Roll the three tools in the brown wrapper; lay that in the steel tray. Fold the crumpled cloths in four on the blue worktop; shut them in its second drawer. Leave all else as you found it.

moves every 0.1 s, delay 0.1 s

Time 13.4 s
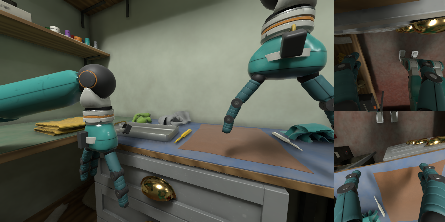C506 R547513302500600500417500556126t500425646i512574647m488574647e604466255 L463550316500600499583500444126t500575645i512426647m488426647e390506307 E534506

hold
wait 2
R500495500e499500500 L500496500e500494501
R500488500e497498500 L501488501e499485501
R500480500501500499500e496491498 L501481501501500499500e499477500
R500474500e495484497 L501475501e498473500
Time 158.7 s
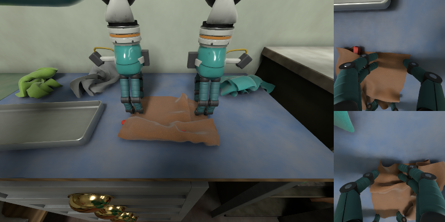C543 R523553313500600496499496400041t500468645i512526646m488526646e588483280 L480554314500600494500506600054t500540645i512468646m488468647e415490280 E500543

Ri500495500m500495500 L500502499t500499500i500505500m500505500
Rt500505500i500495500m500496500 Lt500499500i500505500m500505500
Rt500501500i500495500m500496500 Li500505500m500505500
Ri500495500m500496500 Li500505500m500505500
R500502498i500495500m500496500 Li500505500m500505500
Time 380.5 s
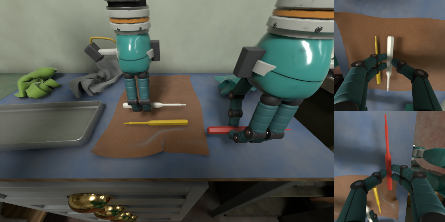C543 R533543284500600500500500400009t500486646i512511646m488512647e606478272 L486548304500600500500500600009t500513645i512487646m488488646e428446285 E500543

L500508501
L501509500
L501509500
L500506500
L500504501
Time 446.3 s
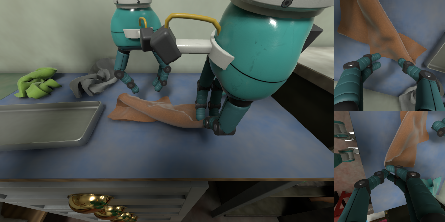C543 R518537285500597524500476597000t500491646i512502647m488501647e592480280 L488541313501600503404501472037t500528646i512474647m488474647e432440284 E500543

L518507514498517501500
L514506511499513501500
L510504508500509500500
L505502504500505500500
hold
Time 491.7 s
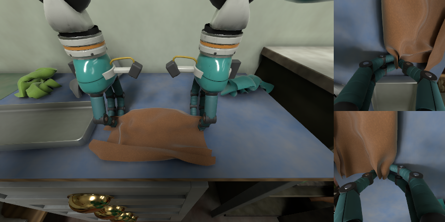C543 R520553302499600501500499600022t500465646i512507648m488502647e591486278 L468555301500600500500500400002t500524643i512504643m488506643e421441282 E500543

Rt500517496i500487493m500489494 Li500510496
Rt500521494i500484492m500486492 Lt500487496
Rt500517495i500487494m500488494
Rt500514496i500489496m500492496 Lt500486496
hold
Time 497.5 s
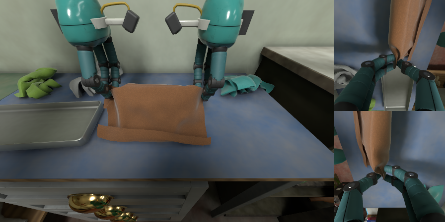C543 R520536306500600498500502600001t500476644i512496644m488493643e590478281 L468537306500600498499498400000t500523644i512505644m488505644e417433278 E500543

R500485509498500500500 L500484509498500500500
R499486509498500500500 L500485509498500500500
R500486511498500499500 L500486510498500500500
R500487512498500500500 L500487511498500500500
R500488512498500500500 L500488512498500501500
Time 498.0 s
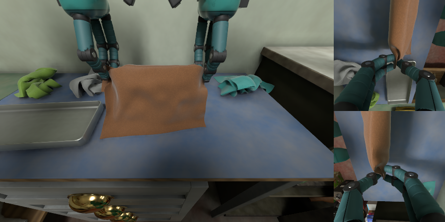C543 R520527312500600493500507600001t500476644i512496644m488493643e587473283 L468528312500600494500494400000t500523644i512505644m488505644e416431277 E500543

R500488512498500500500 L500488513498500501500
R500488513498500500500 L500488513498500500500
R500488514498500500500 L500488513497500500500
R500488513498500500500 L500488513497500500500
R500489513498500500500 L500489513498500500500
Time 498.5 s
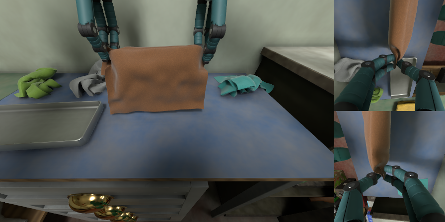C543 R520520319500599489500511599001t500476644i512496644m488493643e583469284 L468521319500599489500489401000t500523644i512505644m488505644e418432279 E500543

R500489513498500500500 L500489512498500500500
R500491510498500500500 L500491510
R500494507 L500494507499500500500
R500497504
L500499501
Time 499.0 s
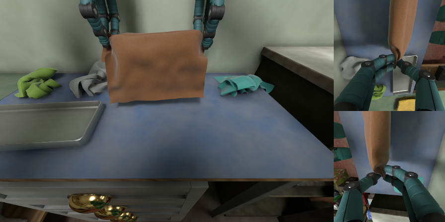C543 R520516324500599486500514599001t500476644i512496644m488493643e579467286 L468517323500599487500487401000t500523644i512505644m488505644e420433280 E500543

Le503497500
hold
hold
R500500500
hold
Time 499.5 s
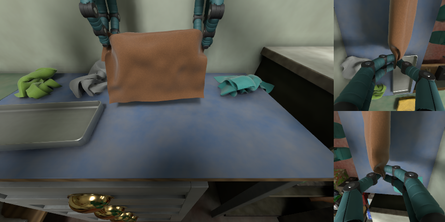C543 R520516324500599487500513599001t500476644i512496644m488493643e579467286 L468517323500599487500487401000t500523644i512505644m488505644e421433280 E500543

hold
hold
hold
hold
hold
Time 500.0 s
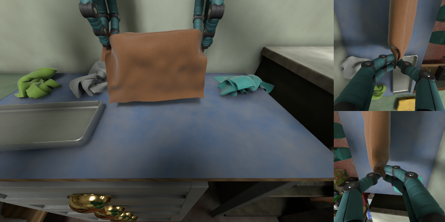C543 R520516324500599487500513599001t500476644i512496644m488493643e579467286 L468517323500599487500487401000t500523644i512505644m488505644e421433280 E500543

hold
hold
R500503500 L500503500
R500507499 L500507500
R500511496 L500511498
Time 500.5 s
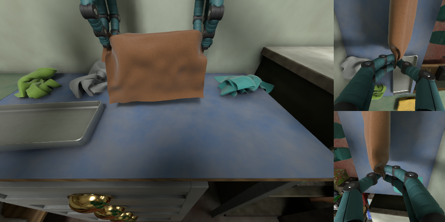C543 R520517324500599487500513599001t500476644i512496644m488493643e579467286 L468518323500599487500487401000t500523644i512505644m488505644e421433280 E500543

R500513494 L500513495
R500513492e505504499 L500513493
R500513491 L500513491
R500513490 L500513490
R500513489499500500500 L500513490
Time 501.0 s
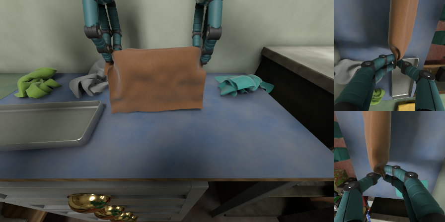C543 R520524320500599487500513599001t500476644i512496644m488493643e581470285 L468525320500599487500487401000t500523644i512505644m488505644e420435280 E500543

R500513489 L500513490
R500513489 L500513489
R500512489 L500513489
R500512489 L500512489e500500500
R500513489 L500512489
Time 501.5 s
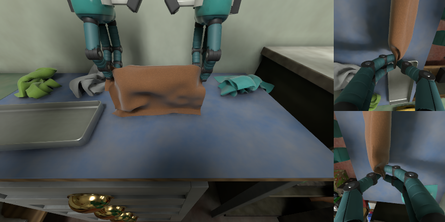C543 R520531314500599486500514599001t500476644i512496644m488493643e584474284 L468532314500599487500487401000t500523644i512505644m488505644e418437280 E500543

R501512489 L500512489
R501513489 L500513489
R500512489 L500513489
R499512489 L500513489
R500512489 L500513489
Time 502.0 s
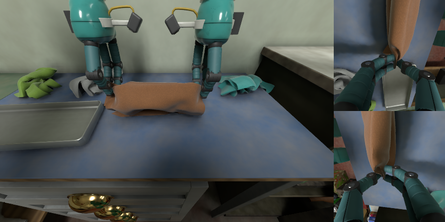C543 R520539307500599486500514599001t500476644i512496644m488493643e587479282 L468540307500599487500487401000t500523644i512505644m488505644e418438281 E500543

R500512489 L500512489
R500513489 L500512489
R500513489501500500500 L500512489e502501501
R500513489 L500513489501500500500e503500501
R500512489502500500500 L500513489502500500500e503500501
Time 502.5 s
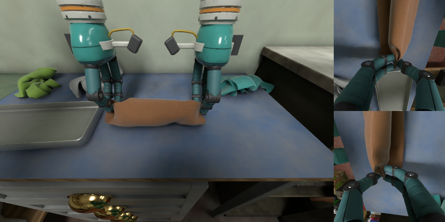C543 R520545301500599487500513599001t500476644i512496644m488493643e589483280 L468546301500599487500487401000t500523644i512505644m488505644e418439281 E500543

R500512489 L500512490502500500500
R500510491501500500500 L500509492
R501507494501500500500 L500507494
hold
hold
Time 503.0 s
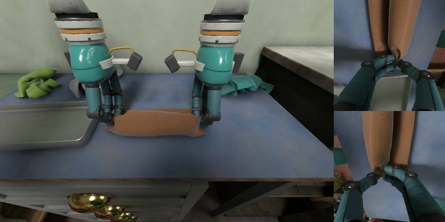C543 R520550298500599490500510599001t500476644i512496644m488493643e590486279 L468551298500599489500489401000t500523644i512505644m488505644e419440282 E500543

R499500500 L500500500501500500500
hold
hold
hold
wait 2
R500499501
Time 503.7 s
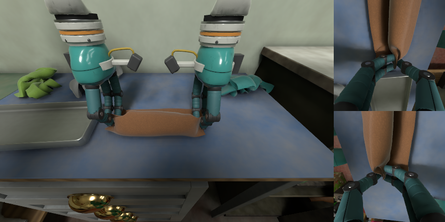C543 R520550298500599490500510599001t500476644i512496644m488493643e590486279 L468551298500599490500490401000t500523644i512505644m488505644e419440282 E500543

hold
hold
hold
hold
hold
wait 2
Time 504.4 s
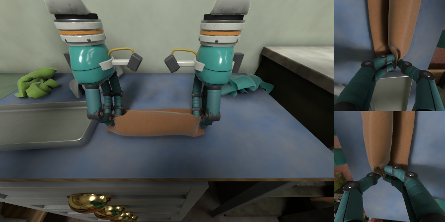C543 R520550298500599490500510599001t500476644i512496644m488493643e590486279 L468551298500599490500490401000t500523644i512505644m488505644e419440282 E500543

hold
hold
hold
hold
hold
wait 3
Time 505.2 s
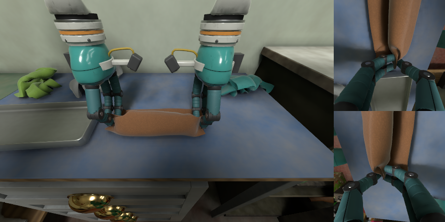C543 R520550298500599490500510599001t500476644i512496644m488493643e590486279 L468551298500599490500490401000t500523644i512505644m488505644e419440282 E500543

hold
hold
hold
hold
hold
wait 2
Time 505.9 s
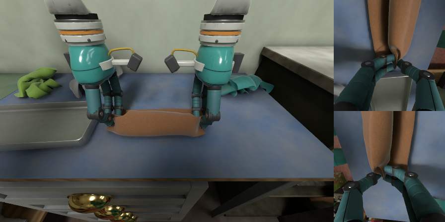C543 R520550298500599490500510599001t500476644i512496644m488493643e590486279 L468551298500599490500490401000t500523644i512505644m488505644e419440282 E500543

hold
hold
hold
hold
hold
hold
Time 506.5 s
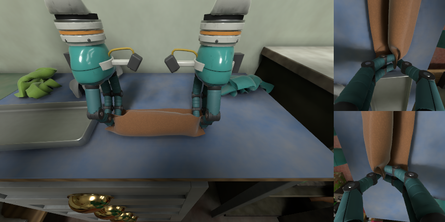C543 R520550298500599490500510599001t500476644i512496644m488493643e590486279 L468551298500599490500490401000t500523644i512505644m488505644e419440282 E500543

hold
hold
hold
hold
hold
hold
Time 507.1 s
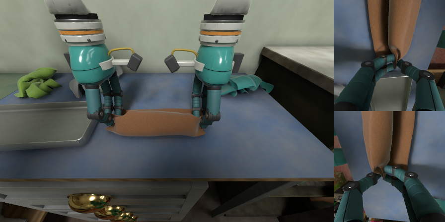C543 R520550298500599490500510599001t500476644i512496644m488493643e590486279 L468551298500599490500490401000t500523644i512505644m488505644e419440282 E500543

R500497502 L500497503
R500494505501500500500 L500493505
R500489510 L500488509501500500500
R500486513501500500500 L500485512
R500485514 L500484513501500500500
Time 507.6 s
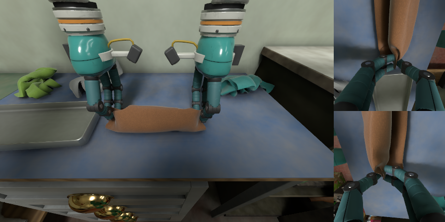C543 R520545301500600491500509600001t500476644i512496644m488493643e590483280 L468546301499600491500491400000t500523644i512505644m488505644e418438281 E500543

R500485514501500500500 L500484513
R500485514 L500484514501500500500
R500486514501500500500 L500485514501500500500
R500486515e496488504 L500485515501500500500
R500485515501500500500 L500485514501500500500
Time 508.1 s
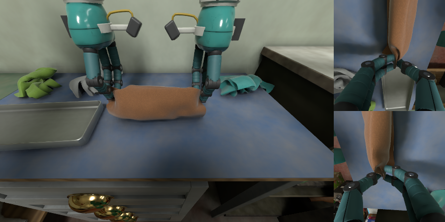C543 R520538309500600492500508600001t500476644i512496644m488493643e588478282 L468538309500600492499492400000t500523644i512505644m488505644e417436280 E500543

R500485515502500500500 L500485515
R500486514 L500485514501500500500e503494498
R500486514501500500500 L500485514501500500500
R500486515 L500485515501500500500
R500488515501500500500 L500488515501500500500
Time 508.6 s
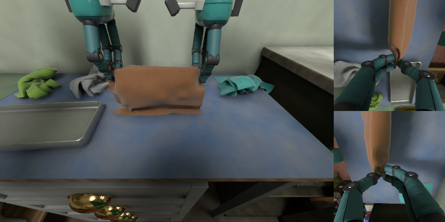C543 R520531316500600494500506600001t500476644i512496644m488493643e586474283 L468531316500600494499494400000t500523644i512505644m488505644e418434279 E500543

R499488517502500500500 L500488517502500500500
R500490517502500500500 L500489518502500500500
R500491518502500500500 L500491518502500500500
R500492519502500500500 L500492518502500500500
R500492519502500500500 L500492519502500500500
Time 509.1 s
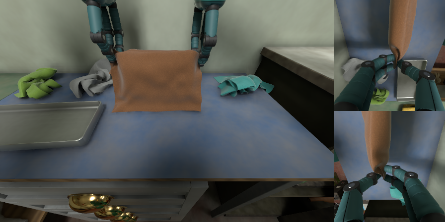C543 R520525327500600497500503600001t500476644i512496644m488493643e581470285 L468525326500600497499497400000t500523644i512505644m488505644e420435280 E500543

R500493519502500500500 L500493520502500500500
R500495519503500500500 L500494519502500500500e509502504
R500497519 L500497519e510503504
R500498519 L500499519501500500500
R500499516 L500500516
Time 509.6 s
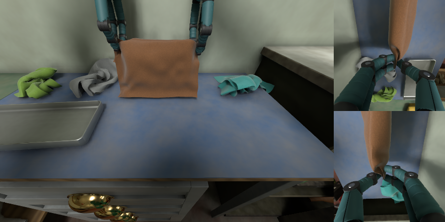C543 R520522337500600500500500600001t500476644i512496644m488493643e575468287 L468522337500600500500500400000t500523644i512505644m488505644e425437282 E500543

R500502510 L500501511
R500501505
hold
hold
hold
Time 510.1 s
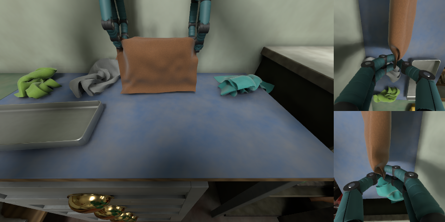C543 R520522340500600500500500600001t500476644i512496644m488493643e573468287 L468522340500600500499500400000t500523644i512505644m488505644e426439283 E500543

hold
L500500501
hold
hold
hold
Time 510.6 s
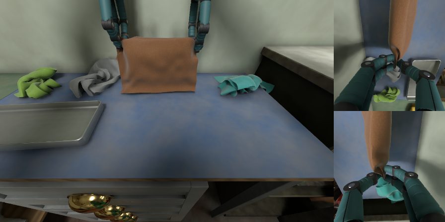C543 R520522340500600500500500600001t500476644i512496644m488493643e573468287 L468522340500600500499500400000t500523644i512505644m488505644e426439283 E500543

hold
hold
hold
hold
hold
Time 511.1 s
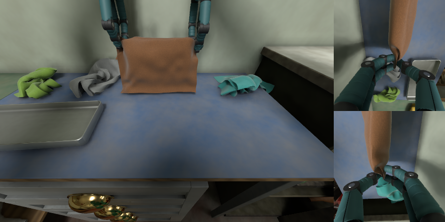C543 R520522340500600500500500600001t500476644i512496644m488493643e573468287 L468522340500600500499500400000t500523644i512505644m488505644e426439283 E500543

hold
hold
hold
hold
hold
hold
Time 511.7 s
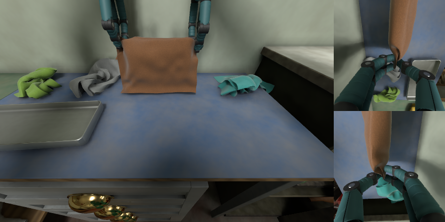C543 R520522340500600500500500600001t500476644i512496644m488493643e573468287 L468522340500600500499500400000t500523644i512505644m488505644e426439283 E500543

hold
R500502498 L500501497
R500504496 L500503495
R500506492 L500503491
R500505488 L500503488
R501504487 L500502486
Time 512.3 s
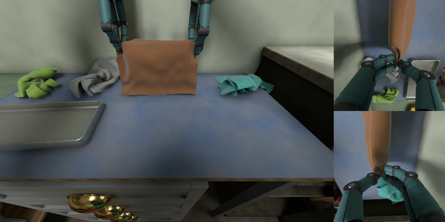C543 R520524337500600500500500600001t500476644i512496644m488493643e575470286 L468524337500600500499500400000t500523644i512505644m488505644e424438282 E500543

R500502486 L500502486
R500501485 L500501486
R500501485e509498498 L499501486
R500501485 L500501485
R500500485499500500500 L500501485e497491496
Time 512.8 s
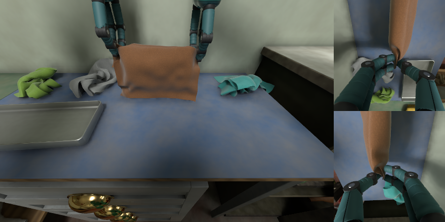C543 R520525330500600501500499600001t500476644i512496644m488493643e581470285 L468524330500600500500500400000t500523644i512505644m488505644e420434280 E500543

R501501485 L500500486
R500500486 L500500487
R500500489 L500500489
R500500493 L500500492
R500500496
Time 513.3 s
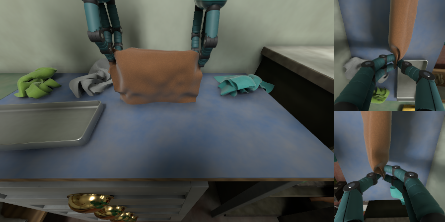C543 R520525323500600500500500600001t500476644i512496644m488493643e584471284 L468524323500600500500500400000t500523644i512505644m488505644e418431278 E500543

hold
hold
hold
hold
hold
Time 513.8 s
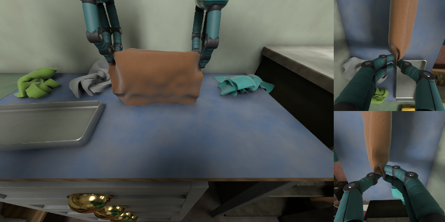C543 R520525322500600500500500600001t500476644i512496644m488493643e584471284 L468524322500600500500500400000t500523644i512505644m488505644e418431278 E500543

hold
hold
hold
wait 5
R500497502 L500497501
R500493504 L500493503
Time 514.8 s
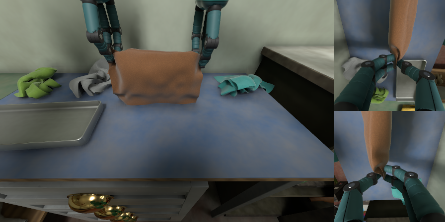C543 R520525322500600500500500600001t500476644i512496644m488493643e584470284 L468524322500600500500500400000t500523644i512505644m488505644e418431278 E500543

R500489506 L500489507
R500488509 L500488510
R500490513 L500490513
R500493516 L500494515
R500497518 L500497517
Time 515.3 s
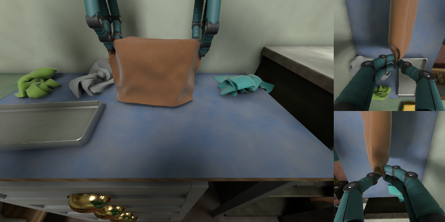C543 R520520328500600500500500600001t500476644i512496644m488493643e581468285 L468519328500600500500500400000t500523644i512505644m488505644e420431279 E500543

R500499519501500500500 L500499519
R500500519 L500499520
R500500519 L500500519
R500500520 L500500519e513508505
R500500520 L500500519e513507505
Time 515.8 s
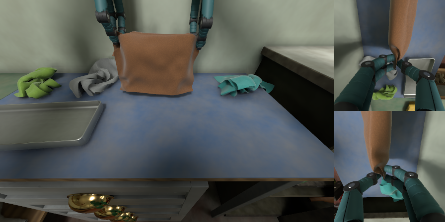C543 R520520338500600500500500600001t500476644i512496644m488493643e574467287 L468519338500600500500500400000t500523644i512505644m488505644e425436282 E500543

R500499515 L500499515
R500502510 L500502510
hold
hold
hold
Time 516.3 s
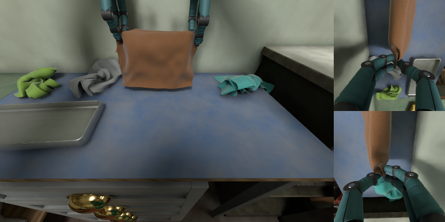C543 R520519343500600500500500600001t500476644i512496644m488493643e570466287 L468519343500600500500500400000t500523644i512505644m488505644e428439283 E500543

R500500500
hold
hold
hold
hold
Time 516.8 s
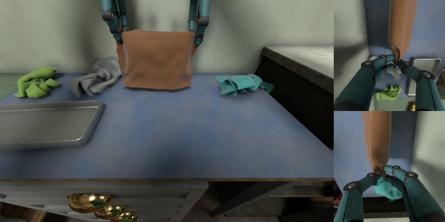C543 R520520343500600500500500600001t500476644i512496644m488493643e570466287 L468519343500600500499500400000t500523644i512505644m488505644e428439284 E500543

hold
hold
hold
hold
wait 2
R500508478 L500508479
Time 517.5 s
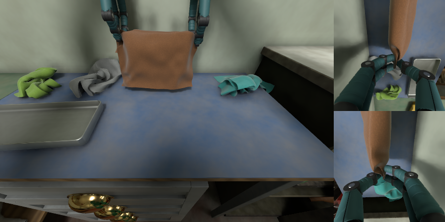C543 R520519343500600500500500600001t500476644i512496644m488493643e570466288 L468519343500600500500500400000t500523644i512505644m488505644e428439284 E500543

R500517456e534510493 L500517457
R501522446 L500522447
R500523447 L500524448e484487490
R500529451 L500531452e491494495
R500533457 L500535457e496500499
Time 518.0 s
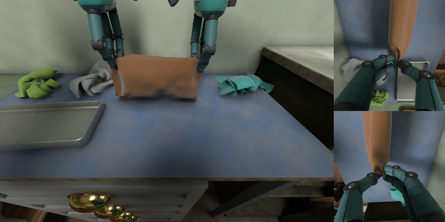C543 R520530321500600501500499600001t500476644i512496644m488493643e584472284 L468529321500600501500501400000t500523644i512505644m488505644e419433279 E500543

R501535462 L500538462e500506502
R500533466 L500536467e504508504
R500528473 L500530474
R500524480 L500525480
R500515488 L500516488
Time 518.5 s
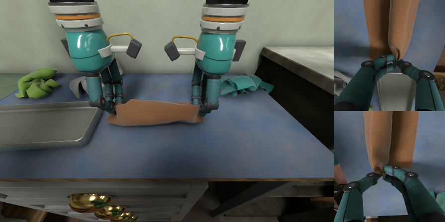C543 R520547302500600501500499600001t500476644i512496644m488493643e591482280 L468548302500600500500500400000t500523644i512505644m488505644e420435280 E500543

R500509493499500501500 L500510492
R500505496
L500502499
hold
hold
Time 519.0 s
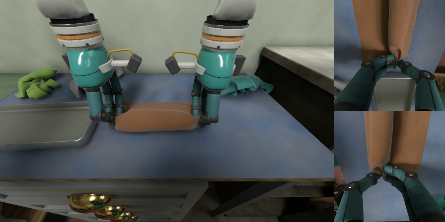C543 R520550300499600500500500600001t500476644i512496644m488493643e592485278 L468551300500600500500500400000t500523644i512505644m488505644e421437281 E500543

hold
R500501500 L500501500
R500503500 L499503500
R500504500 L499505500
R500503500 L500504500
hold
